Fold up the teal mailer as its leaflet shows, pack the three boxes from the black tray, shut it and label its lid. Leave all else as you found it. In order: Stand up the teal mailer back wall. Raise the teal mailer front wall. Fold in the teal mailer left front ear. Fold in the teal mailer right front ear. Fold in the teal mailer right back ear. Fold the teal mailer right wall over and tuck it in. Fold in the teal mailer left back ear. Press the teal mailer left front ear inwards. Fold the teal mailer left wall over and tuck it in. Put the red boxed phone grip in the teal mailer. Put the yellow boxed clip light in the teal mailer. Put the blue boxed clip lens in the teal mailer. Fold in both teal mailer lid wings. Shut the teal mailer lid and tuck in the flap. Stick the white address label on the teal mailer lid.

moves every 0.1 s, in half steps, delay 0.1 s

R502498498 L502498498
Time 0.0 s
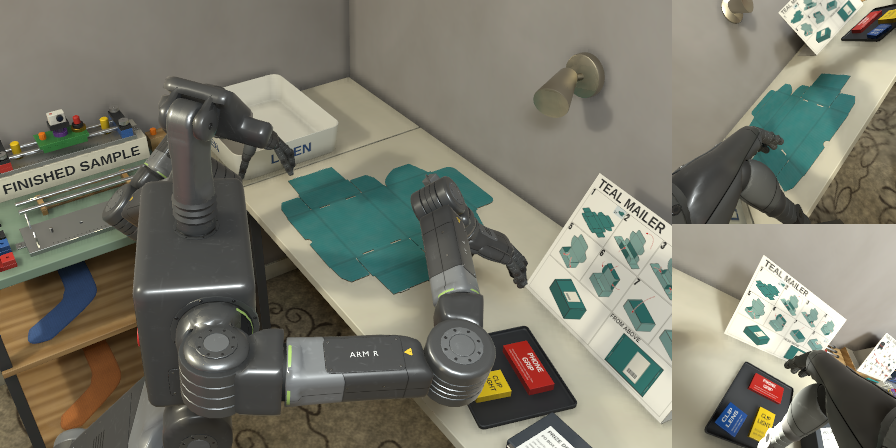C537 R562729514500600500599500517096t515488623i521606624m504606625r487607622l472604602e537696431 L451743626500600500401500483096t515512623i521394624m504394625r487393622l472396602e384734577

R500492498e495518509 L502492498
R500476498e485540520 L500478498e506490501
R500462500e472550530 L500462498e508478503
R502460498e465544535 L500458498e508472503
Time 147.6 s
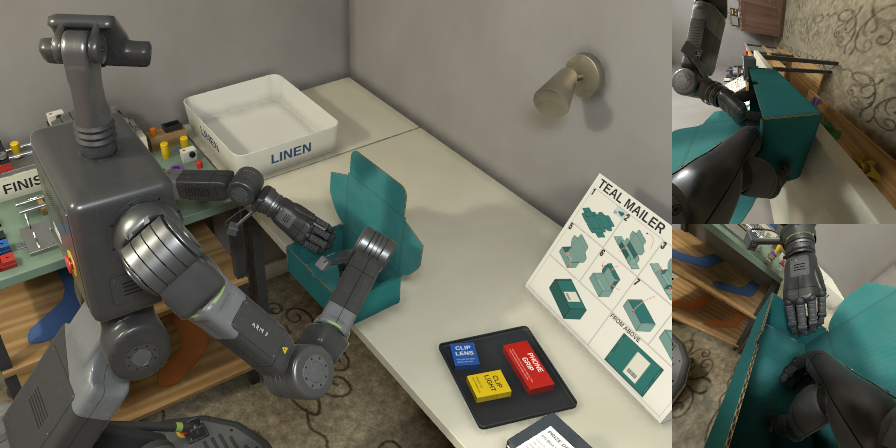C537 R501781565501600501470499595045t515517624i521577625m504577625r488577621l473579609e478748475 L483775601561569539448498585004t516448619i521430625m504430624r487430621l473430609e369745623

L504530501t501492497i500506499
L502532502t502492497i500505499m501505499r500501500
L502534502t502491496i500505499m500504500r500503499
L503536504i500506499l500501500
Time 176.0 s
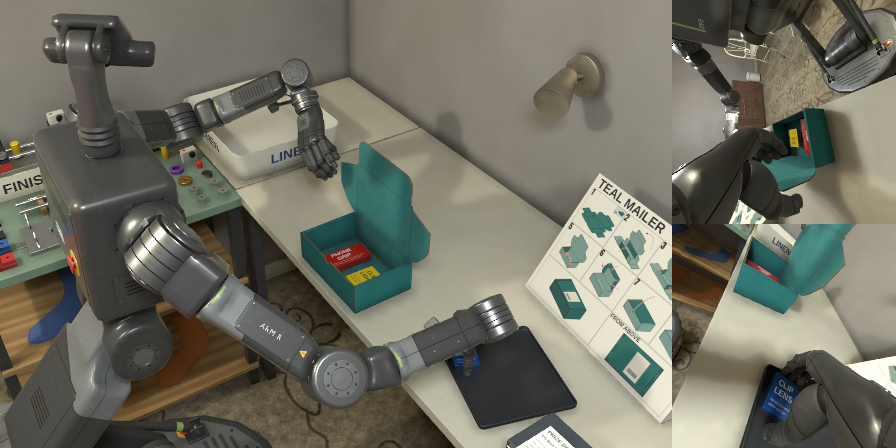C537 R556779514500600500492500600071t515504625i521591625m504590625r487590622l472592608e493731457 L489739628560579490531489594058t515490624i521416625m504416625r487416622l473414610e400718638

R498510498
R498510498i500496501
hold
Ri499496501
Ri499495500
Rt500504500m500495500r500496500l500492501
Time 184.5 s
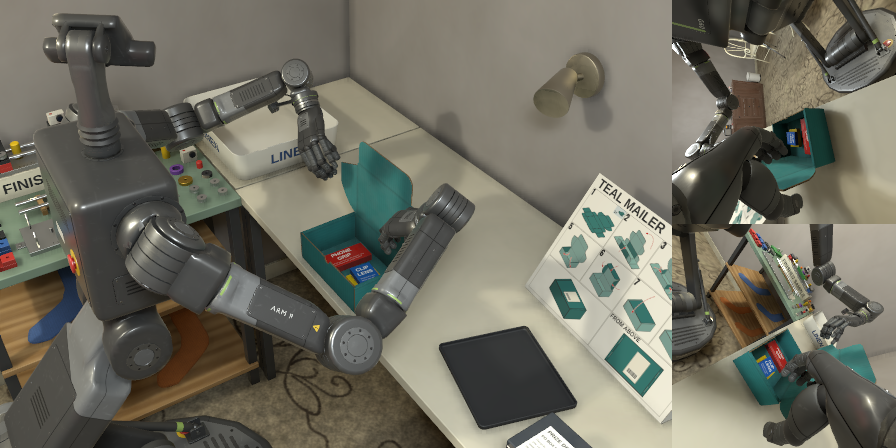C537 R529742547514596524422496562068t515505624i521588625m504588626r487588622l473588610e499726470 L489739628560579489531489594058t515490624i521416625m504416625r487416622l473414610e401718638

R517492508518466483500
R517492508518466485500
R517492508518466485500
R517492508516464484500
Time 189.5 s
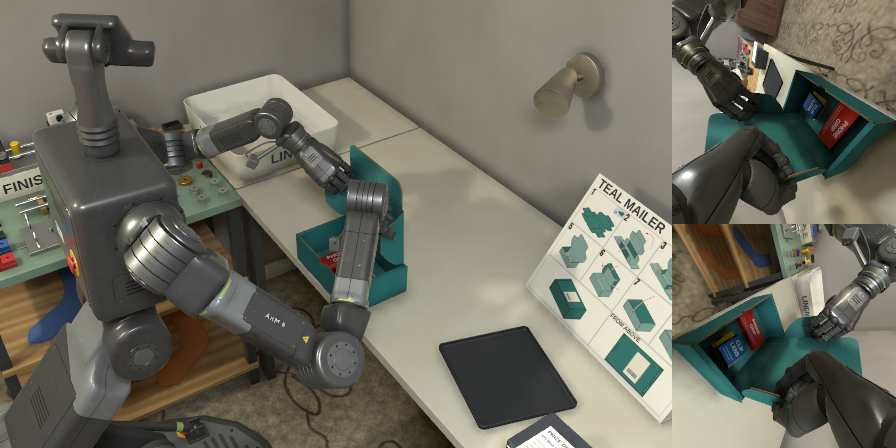C537 R520741565557579524448511585000t516531622i524544621m505546622r488566621l473574609e491736470 L494742607546579540447489584000t516468622i520455621m504453623r488437621l472449610e395731632

Rt502524490i496488495r500498500l500498500 Li498513495r500503499
Rt503528489i498485492l500498500 Lt502476491i498515495m501509497
R498502498500500498500r500498500l500498500 L498500498502500498500t502481494i499511496m502506498r500501500
R490506497503500492500t503525490i499487493 L495504493505498493500t503477492i499511495m502506497
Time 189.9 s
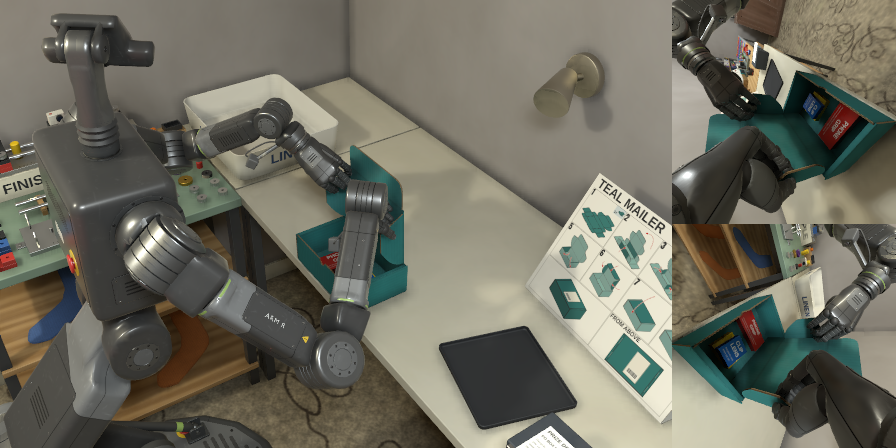C537 R520741565557579525448511584000t515531622i520543623m503544624r488563620l473573609e491736470 L494742607546579540447489584000t515469623i520456623m503455624r488440620l472451610e395731632

R479510497508500485500t504528489i498485493r500498500l500498500 L487510484510498484500t503478492i499509496m502505497
R471516492513500478500r500498500l500498500 L480516477515500478500t503475490i500509495
R466520489518500471500t503529488 L476520473518500471500t503472488i499511494m501506496r500501500
R464524487519500467500r500498500l500498500 L472524472519500467500t503470487i498512493
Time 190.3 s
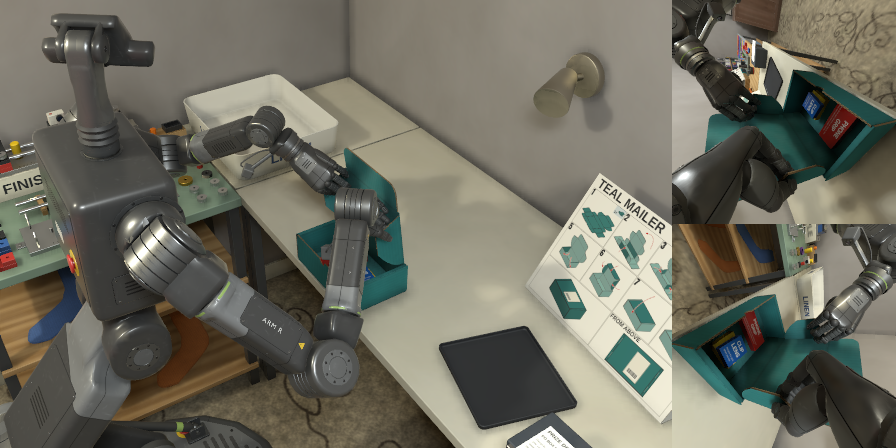C537 R517743565563572528449512585000t516530623i521542623m503543623r488561620l473570609e487739466 L492743605553572545445488583000t516470623i521458623m505456624r488440620l472451610e390734631

R461528485521500467500 L472526472521500465500i499513493
R463530485521498465500 L470530474521502465500r500501500
R465532485523498464500m501496498r500498500l500498500 L470532478521502465500i498515492
R469534484523498462500 L471532480523500464500
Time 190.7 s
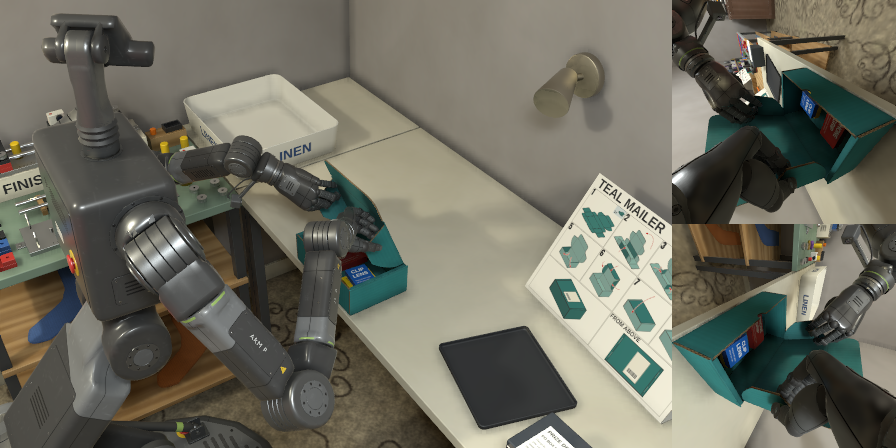C537 R511747562577553536452511587000t516530623i521543623m504542623r488559620l473569609e476746455 L487747601567552553443490581000t516468623i520456623m506457623r488441620l472451610e377742626

R471536484521500465500 L473534482523500464500
R474536486521500465500i498485491r500498500l500498500 L477536481523500464500t502472488i498516491r500501500
R476538487521500465500 L480538485521500465500
R480538489519500467500 L482536488520500469500
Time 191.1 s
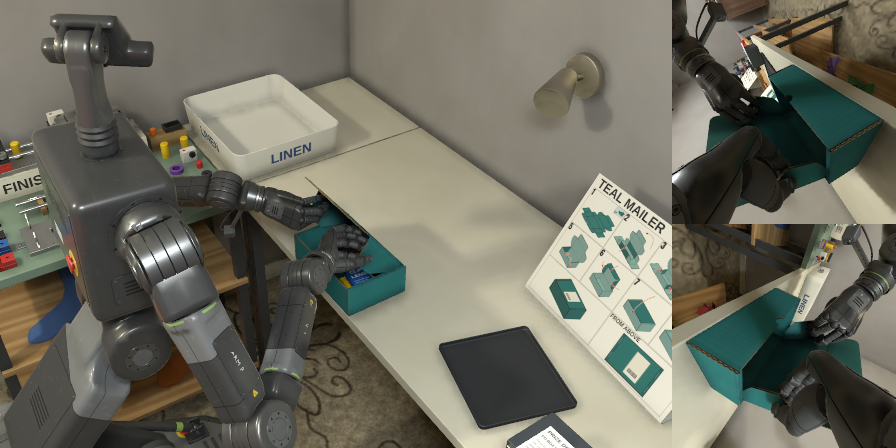C537 R507752559586528542454509588000t516531623i521543623m503543624r488558620l473567609e460752445 L483753598576528559441492580000t517469623i521456623m506457623r488442620l472451610e362749616

R486532490516500471500i498484491m502495497r500498499l500498500 L483532492518500473500
R492524489513500478500 L488524498515500478500
R497520490508500485500 L490520501510500484500
R501512492505500491500l500498500 L495512505
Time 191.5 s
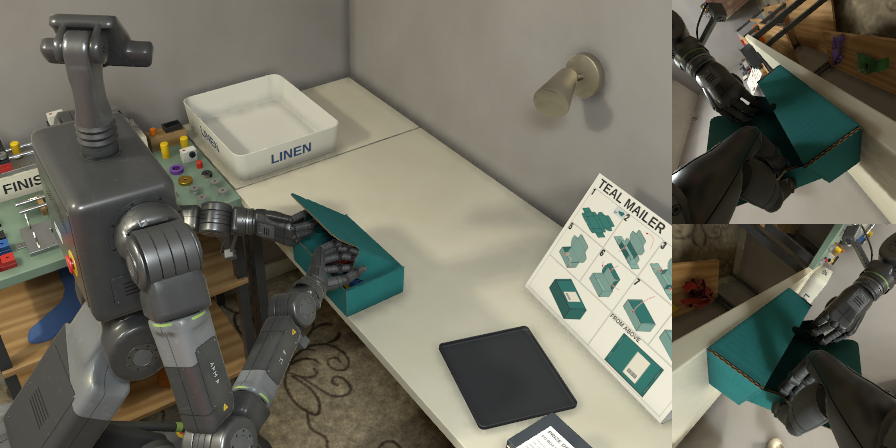C537 R504758557590506544456507589000t516531623i520544623m503543624r488556620l473564609e445756443 L479758596579506561439494579000t516469623i520456623m506457623r488443620l472451610e351755601

R503504495t502524491i498486493m502495497r500500501 Lt503473489i498515492r500501500
R504502497t501519494i498489495m502496498r500501501 L501502504t502480493i499511495m498504498
Rt501518494i498488494r500500501l500498500 Lt502482494
Rt501521492i498487493r500499500 Lt502480492i498513493m499505497
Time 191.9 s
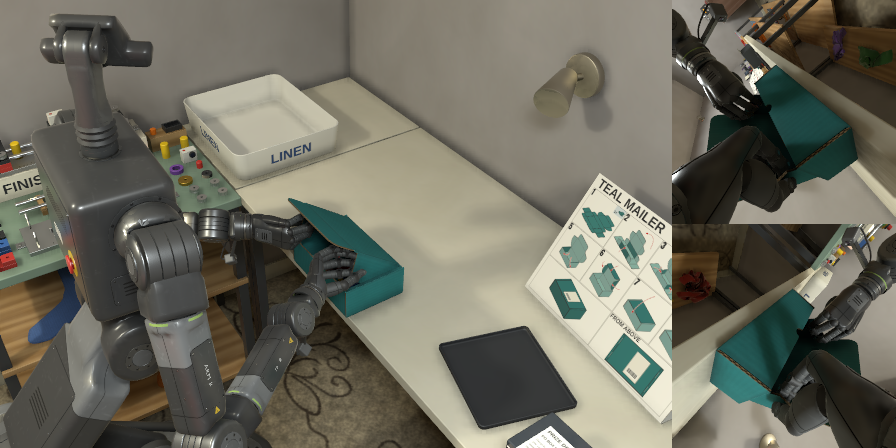C537 R504759556590501544456507589000t516531623i521544623m506544624r487556621l473563609e442756442 L478759597579502561440494579000t516468623i521456624m506455624r488444620l472451610e349756597

Rt502525490i497486493m499495497r500498499 Lt503476490i499515492r500501500
Rm499494496l500498500 Lt504472488i498516491m501506497
R504502499498500500500t501511497i499493497m499497498r500499500l500499500 Lr500501500
Rt500499500i501500500m501500500r500502501l500501500 Lm500507496r500501500
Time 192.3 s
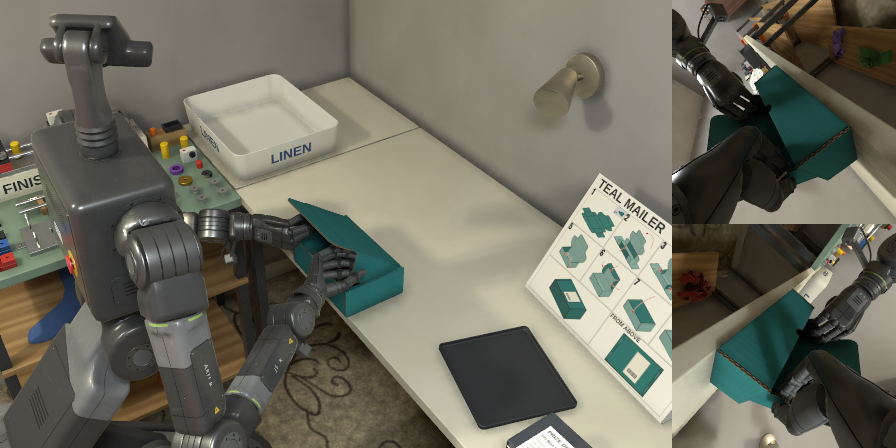C537 R504759556590501544456507589000t516531623i521544623m506544624r487554620l473561609e442756442 L478759597579502561440494579000t516468623i520456623m505455624r488444620l472451610e349756597

Rt500499500i501501500m501501500r500503501l500503500 Li498517491r500501500
Rt500498500i500502501m501502500r500504500l500504500
Rt500498500i500502501m500503500r500503500l500504500
Rt500497500i500504501m501504500r500504500l500504500
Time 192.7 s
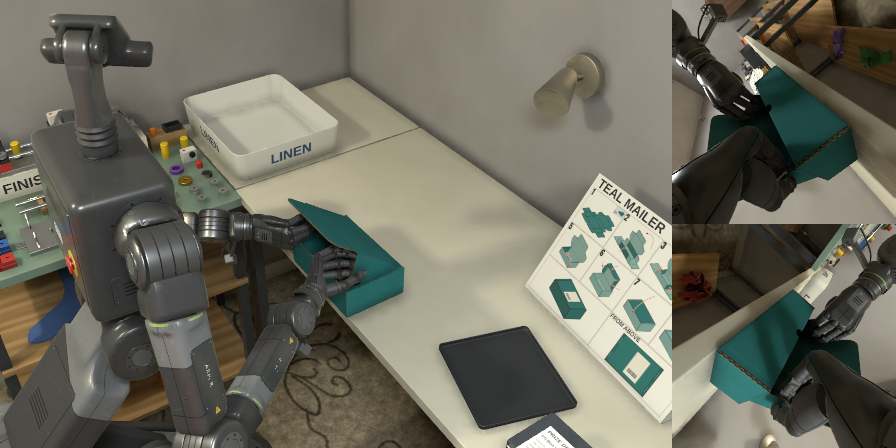C537 R504759556589502545455507589001t515529624i522545624m506545624r487557621l473563609e443756442 L478759597579502561440494579000t516468623i520456623m505455624r488446620l472451610e349756597

Ri501516502m500512501r500505501l500504500
Rt500499501i500516500m499513501r500503501l500501500 L501500504500500500500
Rt500502501i499519500l500498500
Rt500504500i499506499m498505500
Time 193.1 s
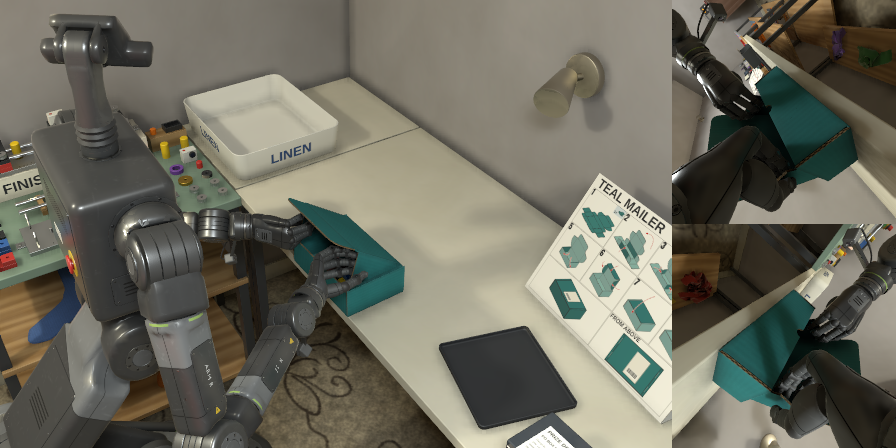C537 R504759556590502544456508589015t515526624i522557626m507556625r487562621l473567609e443756442 L478759597579502561439494579000t516468623i520456623m505456624r488446620l472451610e349756597

Rt500505500i499500500 Lt503478491i498515492m500505497r500501500
Rt500504500i500496500m499501500l499499500 Lt502483494i499512494m500504498r500500501
hold
Lt502482494r500501500
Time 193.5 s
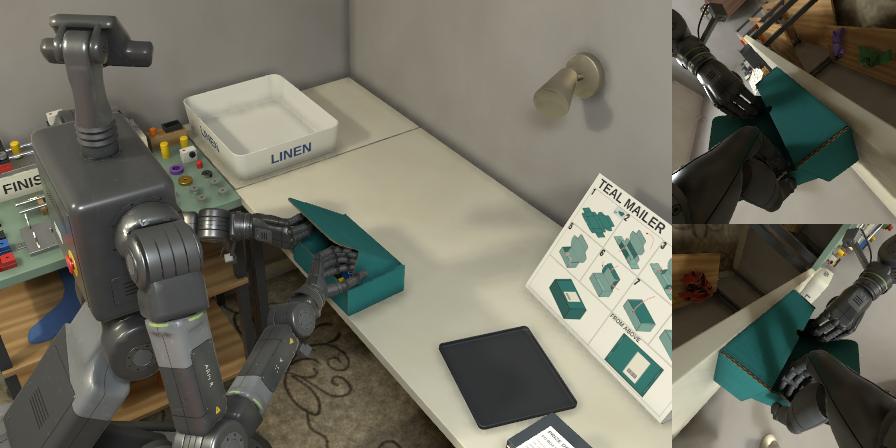C537 R504759556590502544456508589016t515531624i521562625m505561625r487562622l473565609e443756442 L478759597579502561440494579000t516469623i521456623m505456624r488446620l472451610e349756597

hold
hold
Lt502478493i499513494r500501500
R504500501
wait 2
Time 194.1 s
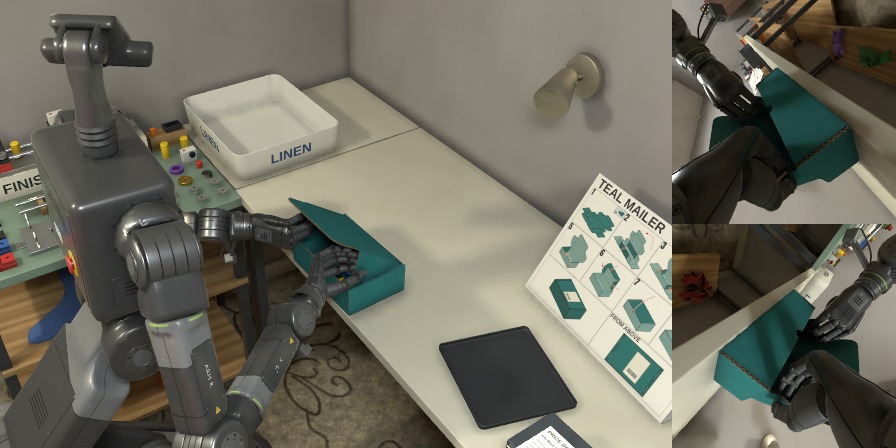C537 R504759556590502544456508589014t515532624i521561625m504561625r487562622l472564609e443756442 L478759597579502561439494579000t516469623i520457623m505456624r488447621l472451610e349756597

R502502502
hold
hold
R478494489t500496500i500504500m500505500r500505500l500504500
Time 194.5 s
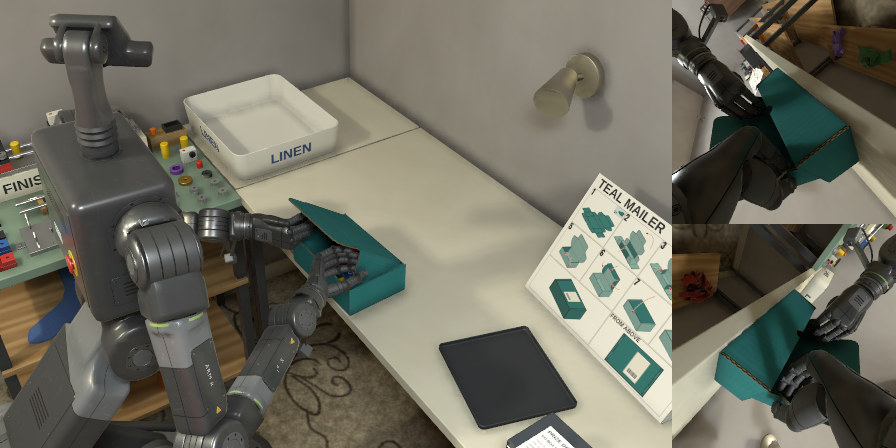C537 R504759556590502544456508589014t515532624i521561625m504561625r487562622l472564609e443756442 L478759597579502561439494579000t516468624i520456623m505455624r488447621l472451610e349756597

R454488474t500490500i500510500m500510500r500510500l500510500
R438484452502500502500 Lt503477491i498514492r500501500
R445480439505500503500 Lt503479492i499514493
R459476452512500512500
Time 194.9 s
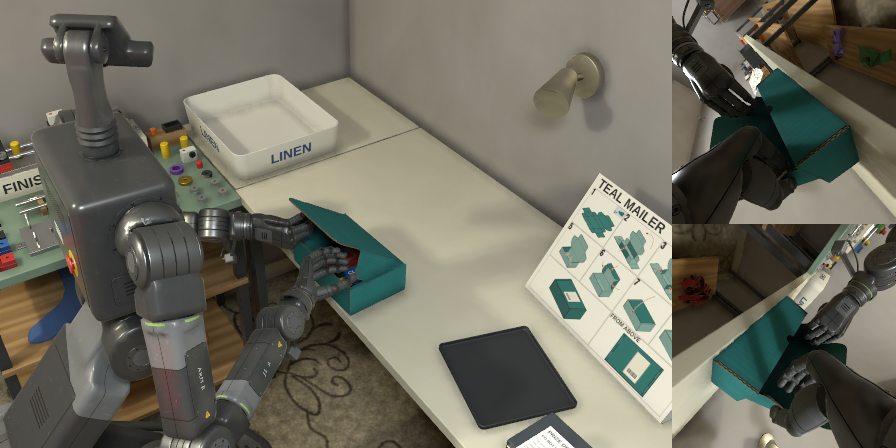C537 R499758553590502544456507589027t515526624i521568625m504568625r487569622l472571610e436754437 L478759597579502561439494579000t516468624i520456623m505455624r488447621l472451610e349756597

R470474474520498523500 Lr500501500
R481474497524498529500
R485474506527498530500
R485474510527498530500
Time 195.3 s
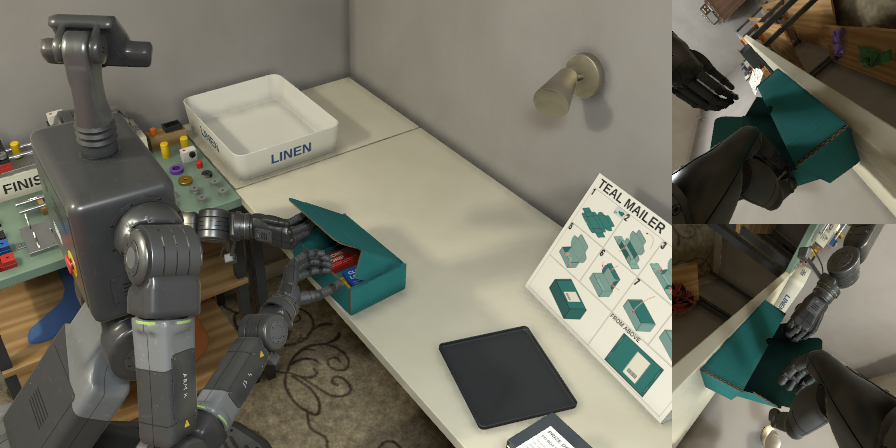C537 R490753545588508546455492589034t515522624i521571625m504571625r487572622l472574609e429751430 L478759597579502561439494579000t516468624i520456623m505455624r488449621l472451610e349756597

R485474510529498530500 Lt503478492i499515492r500501500
R487476510527498530500 Lt503479493i499514493
R488476512527498530500
R488474514527498530500 Lr500501500
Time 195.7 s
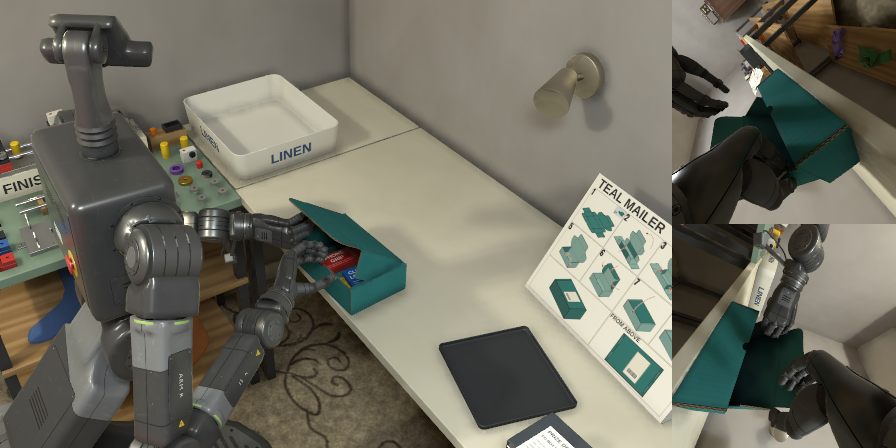C537 R487749547585517549458467584034t515522624i521571625m504571625r487572622l472574609e426751431 L478759597579502561439494579000t516468624i520456623m505455624r488450621l472451610e349756597

R486474514527498530500
R486476514527496530500
R488478514527496530500
R488478516527498530500
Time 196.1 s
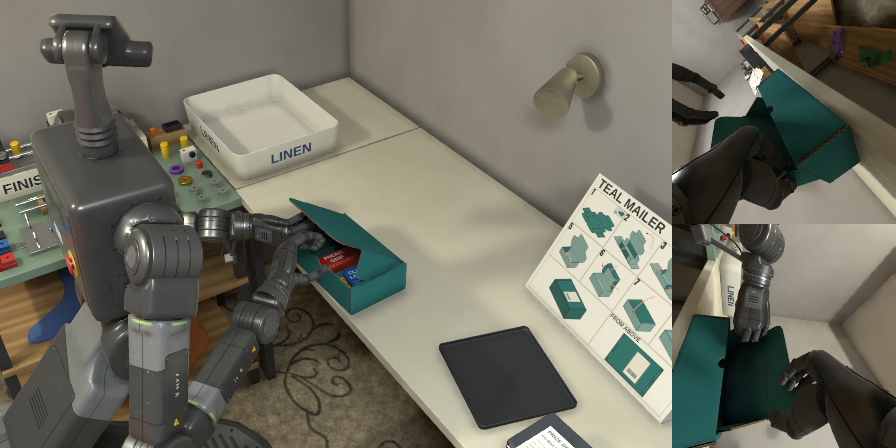C537 R484744549580525555466444576034t515522624i521571625m504571625r487572622l472574609e423753434 L478759597579502561439494579000t516468624i520456623m505455624r488451621l472451610e349756597

R488476518527498530500
R487478522527498530500
R489478524527498530500
R490478526527498530500
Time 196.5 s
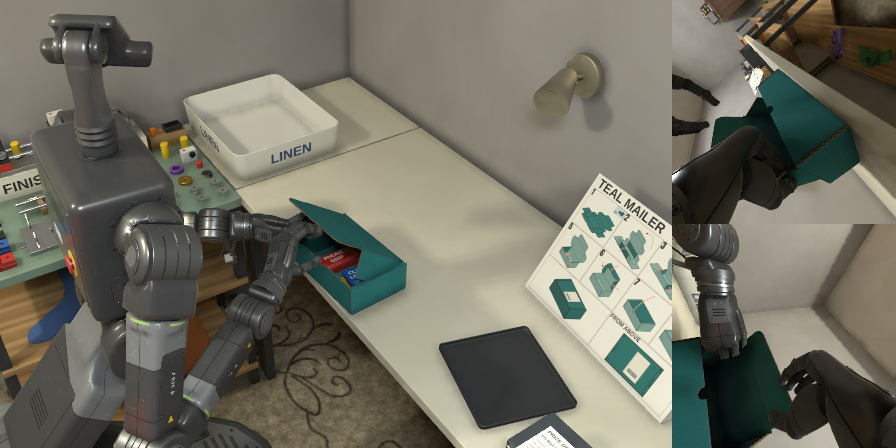C537 R481740553573530561478426563034t515522624i521571625m504571625r487572622l472574609e419755439 L478759597579502561439494579000t516468624i520456623m505455624r488451621l472451610e349756597

R490478526527498530500
R488480528527498530500
R490480530527498530500 Lt503477491r500501499
R491482532527496530500 Lt503479492
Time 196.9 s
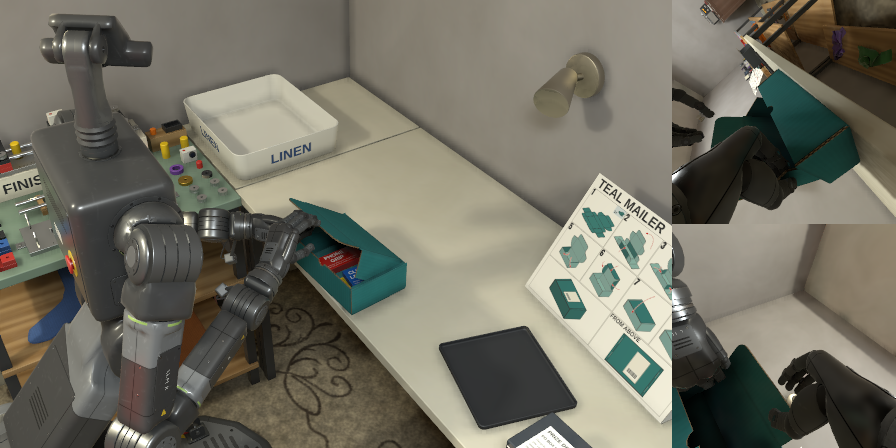C537 R478736558566533568494413549034t515522624i521571625m504571625r487572622l472574609e413757447 L478759597579502561439494579000t516468624i520456623m505455624r488451621l472451610e349756597

R495482533526496528500 Lr500501500
R504490538519498521500
R516500540512500514500 Lt503476491i498515492m500505497
R524510541505500507500 Lt503477491r500501500
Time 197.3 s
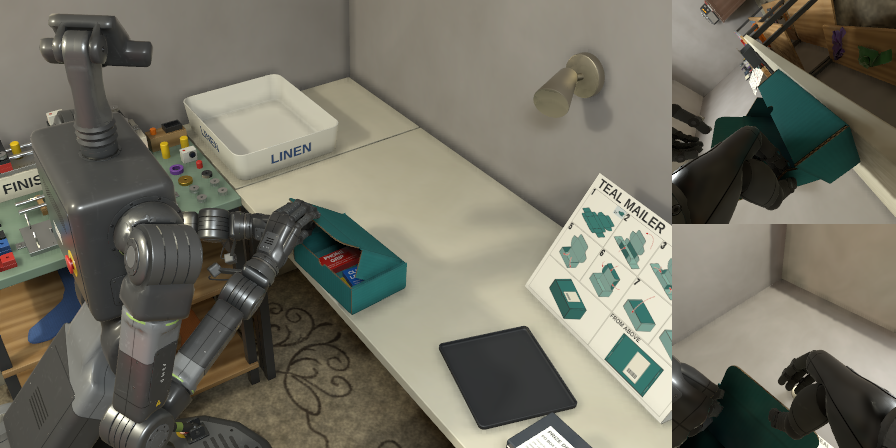C537 R476733564559533574509407534034t515522624i521571625m504571625r487572622l472574609e409759456 L478759597579502561439494579000t516468624i520456623m505455624r488451620l472451610e349756597

R528514536 Li498514492
R520510523 Lt503474490i498516491m499506496r500501499
Lt504471488i497518490m499507496r500502499
Lt504470487i497519489
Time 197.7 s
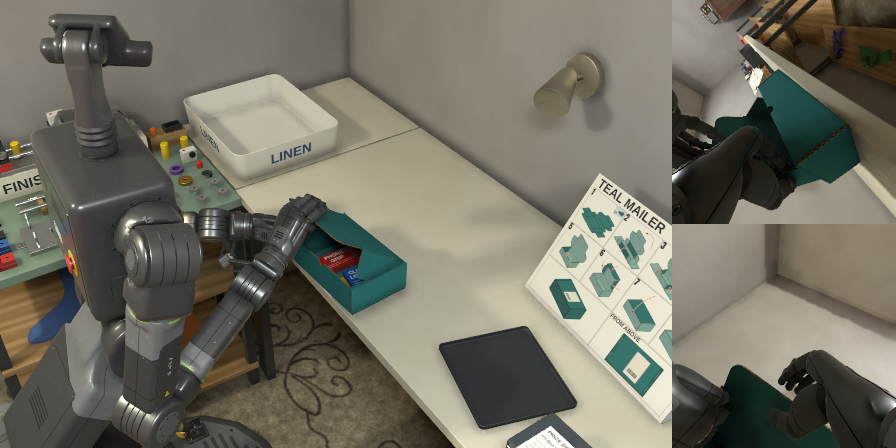C537 R481735572557533575513406531034t515522624i521571625m504571625r487572622l472574609e412761463 L478759597579502561439494579000t516468624i521456623m505455624r488453620l472451610e349756597

Lt504473489i498518490m501504498
Lt503480493i498514493m500503499r500499501
Lr500499501
Rt500503500i500498500m500497500r500497500l500497500 Lt502485495i499511494m500503498
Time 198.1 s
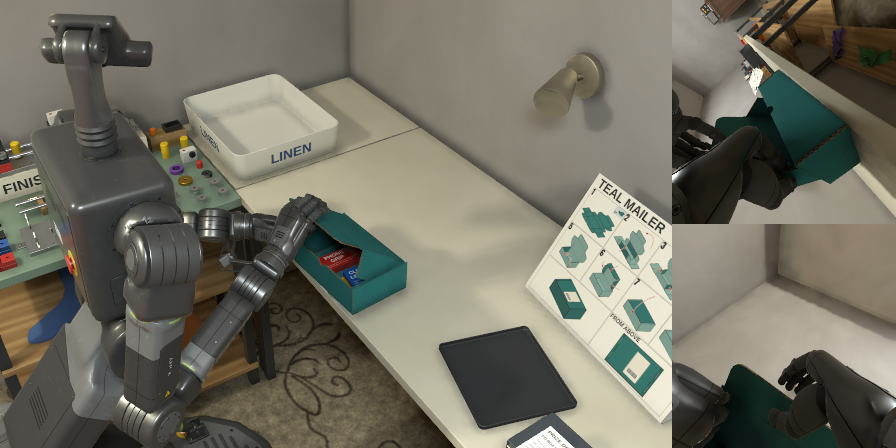C537 R481735572557533575513406531034t515522624i521571625m504571625r487572622l472574609e412761463 L478759597579502561439494579000t516468624i521455624m504455625r488453620l472451610e349756597

Rt500505500i500496500m500495500r500495500l500495500 Lt501495498i500504498m500501499r500501499
Rt500505500i500496500r500495500 Lt500500499i500499500m501499500r500500499l500499500
Rt500504500i500496500m500495500r500495500l500495500 Lt500501500r500499499l500498500
Rt500504500i500496500m500495500r500495500l500495500 Lt500501500i500498501m500498500r500497500l500497500
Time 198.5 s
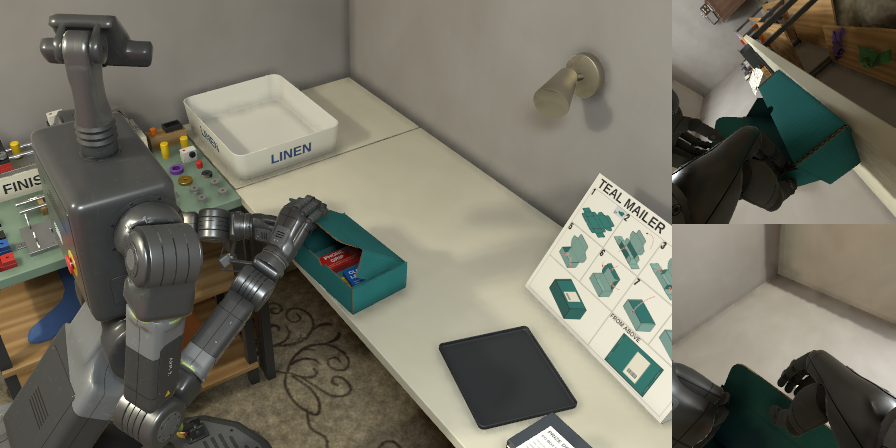C537 R481735572557533575513406531025t515527624i521568625m504566625r487567622l472569609e412761463 L478759597579502561439494579001t516470623i521454624m504454625r488454619l472451610e349756597

Rt500504500i500496500m500495500r500495500l500494500 Lt500501500i500498501m500497500r500497500l500497500
Rt499504500i500496500m500495500r500495500l500494500 Lt500504500i500493501m500492500r499492501l499495500
Rt499504500i500501500m500495500r500495500l500494500 Lt500505500i500485501m500486500r499489501l500491500
Rt500504500m500495500r500495500l500494500 Lt500502500i500485501r500489502l500491500
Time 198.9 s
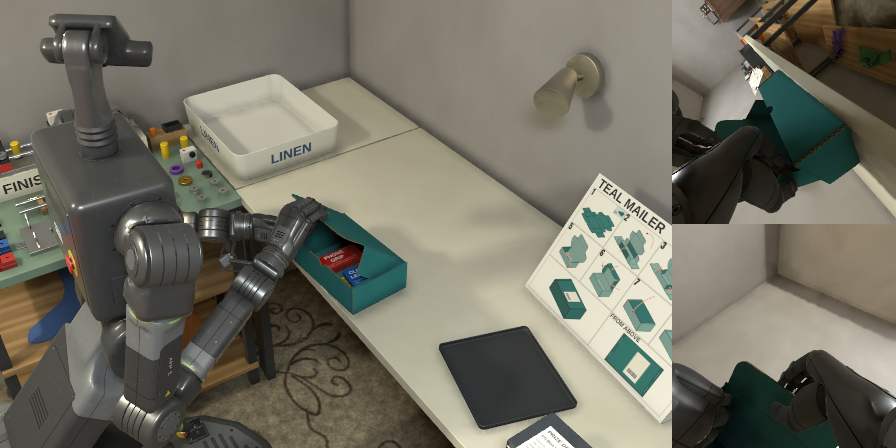C537 R481735572557533575513406531017t515531624i521564625m504561625r487562622l472563609e412761463 L478759597579502561439494579005t516471624i521452625m504451625r488450619l472447610e349756597

Rt500504500m500495500r500494500l500494500 Lt500499500
Rt500504500m500500499r500494500l500494500 Lt499496501i500497500l500495500
Rt500504500r500494500l500495500 Lt499495501
Rt500504500 Lt500495500i500501499
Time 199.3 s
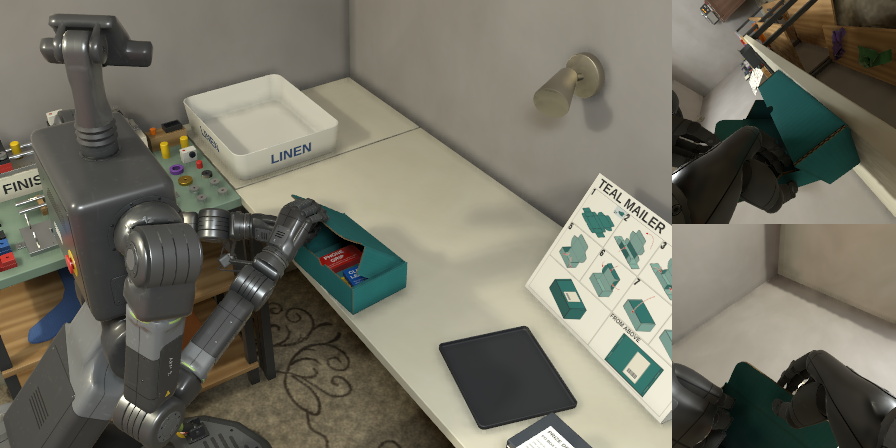C537 R481735572557533575513406531011t515536624i521566625m504558626r487554622l472555610e412761463 L478759597579502561439494579019t515472624i521438626m504439625r488439621l472437610e349756597

Rt500504500r500499499
Rt500504500
Rt500505500 Lt500498500
Rt501508497i500495499m500498500r500504500l500506500 Lt500498500
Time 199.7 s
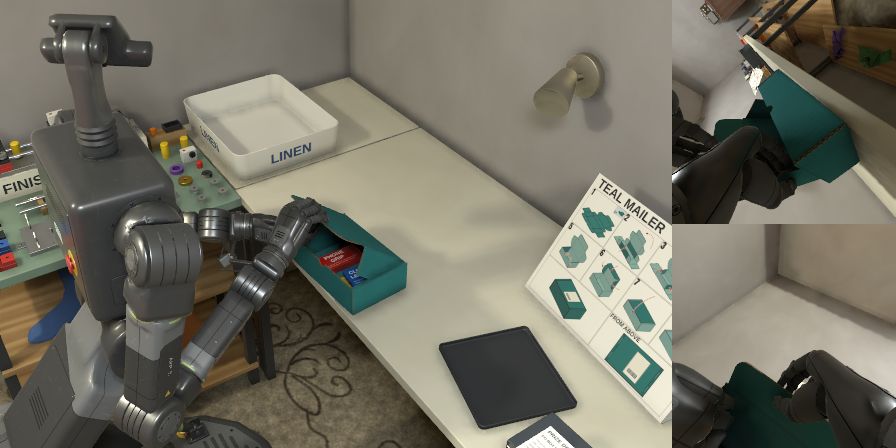C537 R481735572557533575513406531007t515541624i521566625m504559625r487553622l472553610e412761463 L478759597579502561439494579015t515469624i521439625m504439625r488439621l472436610e349756597

Rt502519491i500488497m500494498r500503500l500505500
Rt504528485i499483495m500491497 Lt500498500
Rt503524487i499485495m500491496r501497499
Rm500491496r501496498
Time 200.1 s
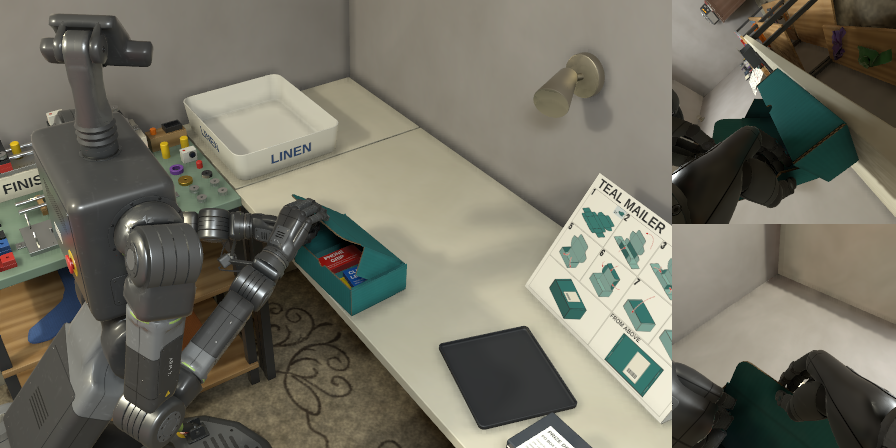C537 R481735572557533575513406531000t516548622i521562625m504557625r487556622l472558610e412761463 L478759597579502561439494579014t515468624i521438625m504439625r488439621l472436610e349756597

Ri500484494m501490495
Rt502523487r500497499
Rt502524486r500498499
Rt502525486i499483493m500490495
Rr500498499
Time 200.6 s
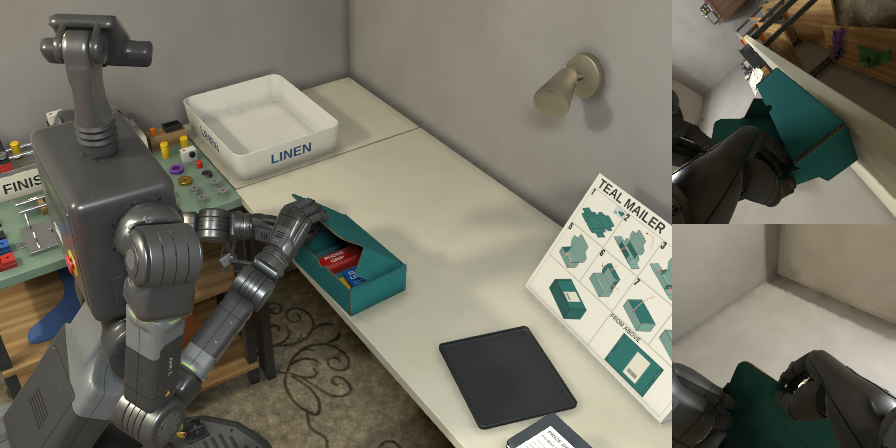C537 R481735572557533575513406531000t517548622i522562625m504557625r488554621l472558610e412761463 L478759597579502561439494579014t515467625i521438625m504439625r488439621l472436610e349756597

Rm500489495
hold
L506502499
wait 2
Lt500500499
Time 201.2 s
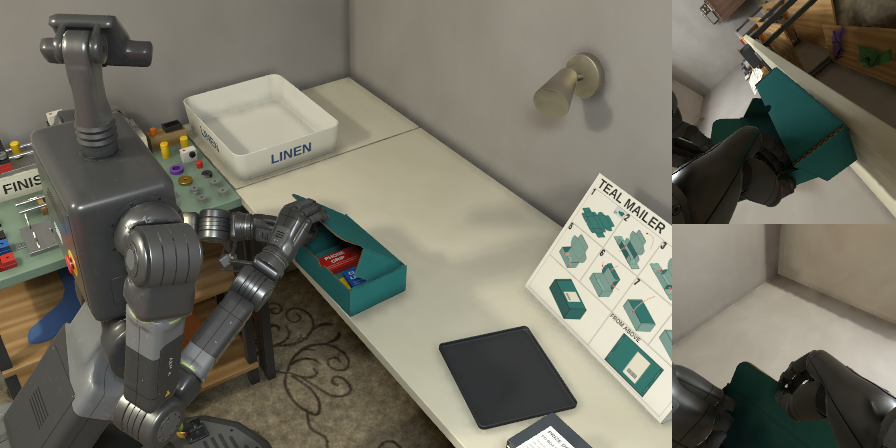C537 R481735572557533575513406531000t517548622i521562625m503557625r487554621l472558610e412761463 L479760597579502561439494579014t515467625i521438625m504439625r488439621l472436610e349756597

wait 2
L481494483t500505500i500495500m500494500r500494500l500495500
L455488468t500513500i500489500m500489500r500488500l500490500
L429484468t500517500i500484500m500484500r500484500l499485500
R502500500t501524486i499482493 L415484486499498504500t500518500i500483500m500483500r500483500l500484500
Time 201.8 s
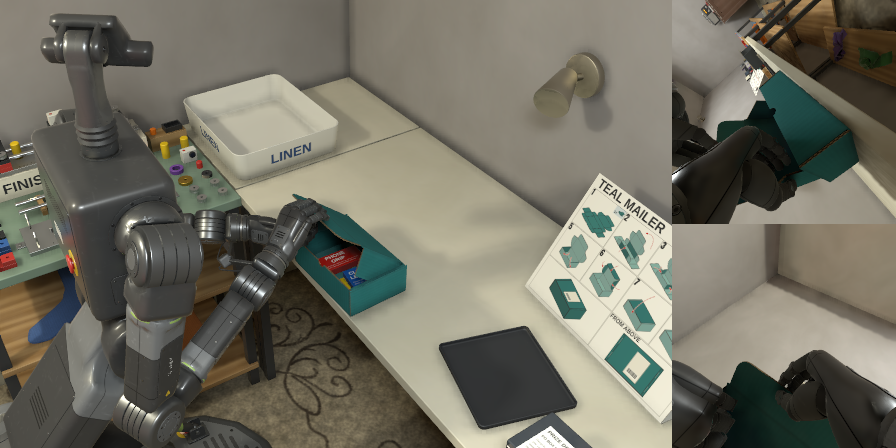C537 R481735572557533575513406531000t517548622i521562625m503557625r487554621l472558610e412761463 L475759594579502561440494579024t515473624i521434625m504434625r488433621l472431610e346755595

L419488512492492513500t500517500i500482500m500482500r500483500l500483499
L435494536485486522500t500517500i500482500m500482500r500482500l501484497
L455498549480482527500t500518500i500482500m500482500r500482500l500485495
L469500551480480529500i500489500m500487500l500490496
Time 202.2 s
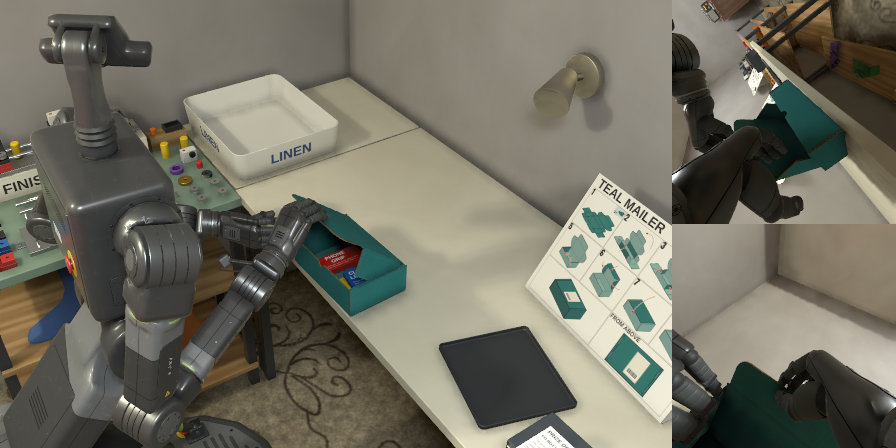C537 R481735572557533575513406531000t516548622i522562625m503557625r487554621l472558610e412761463 L459757595576511564437493577069t515495624i521411625m504411625r488411622l472409609e332749595

L487500548478480531500i500494500r500493500
L504498544478480531500
L523498543478480531500
Rt500524487m501489494 L536496541478480531500
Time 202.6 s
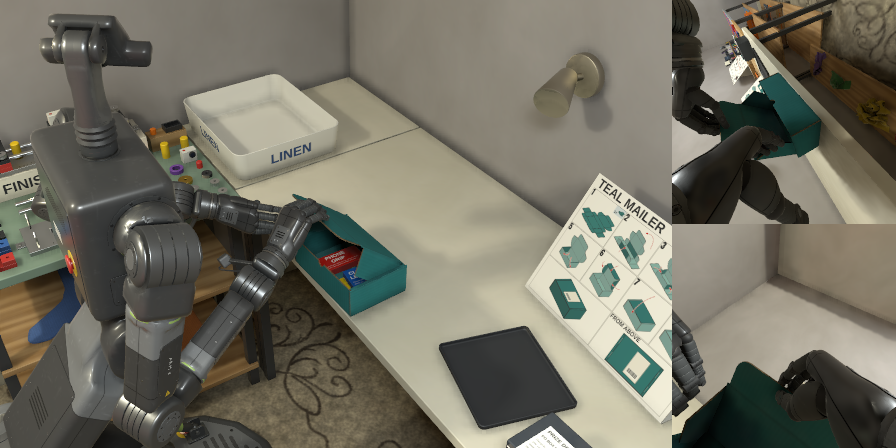C537 R481735572557533575513406531000t517548622i522562625m503557625r487554621l472558610e412761463 L455758605563535569429490570094t515508624i521399625m504399625r488398622l472399604e334744607

L546496540478482531500
L550494537478482531500
L552494539478482531500
L552494539478480531500e615510515
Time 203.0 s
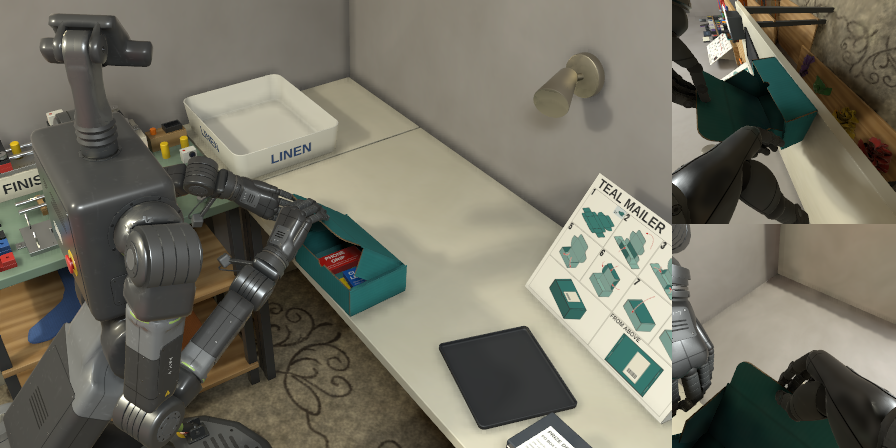C537 R481735572557533575513406531000t516548622i522561625m503556624r487554621l472558610e412761463 L462758613545556570423484562094t515508624i521399625m504399625r488398622l472399604e353747616

L554494539478480530500e615504511
L554496539478480530500e613496510
L554496541478482531500e611486512
L554496541478482531500
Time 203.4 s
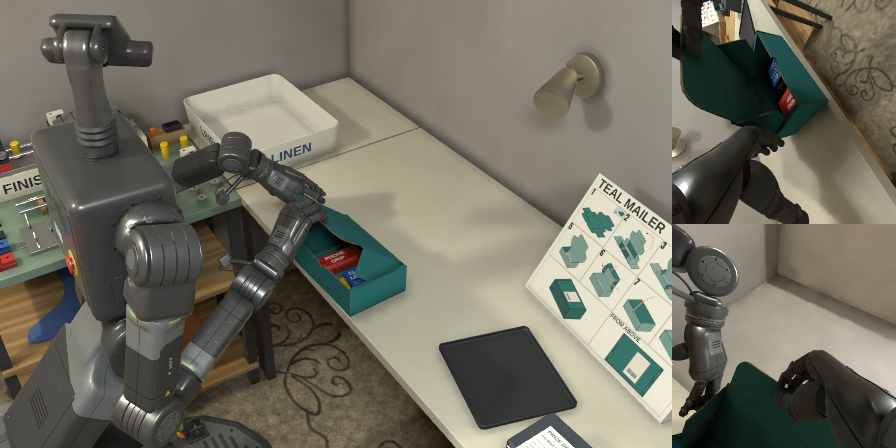C537 R481735572557533575513406531000t516548622i522561625m503556624r487554621l472558610e412761463 L471758621523573565419477554094t515508624i521399625m504399625r488398622l472399604e375748619

L554496539478482530500
L556496536478480530500
Rt499523487i498482492r501498499 L558496526480480529500
L564496509480482529500
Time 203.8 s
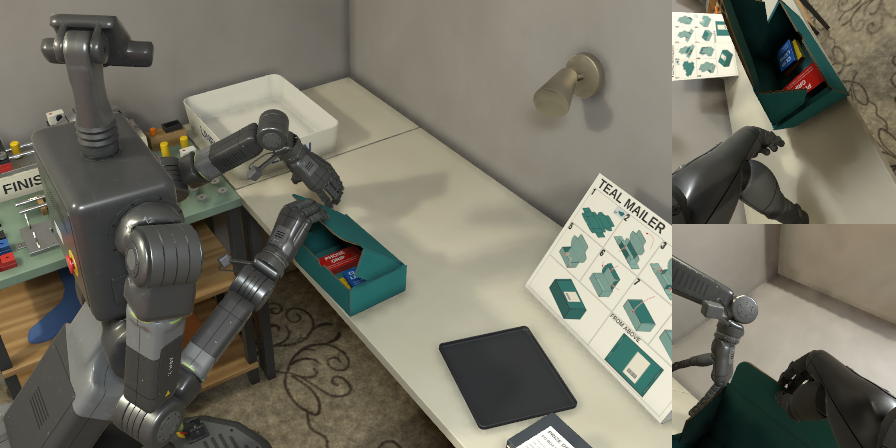C537 R481735572557533575513406531000t516548622i522561625m503556624r487554621l472558610e412761463 L480758628499584554419468548094t515508624i521399625m504399625r488398622l472399604e395743620

L570496482480484529500
L574496455481484525500e603448471
L573498435485486522500e590440479
L568498427487488520500e579432486
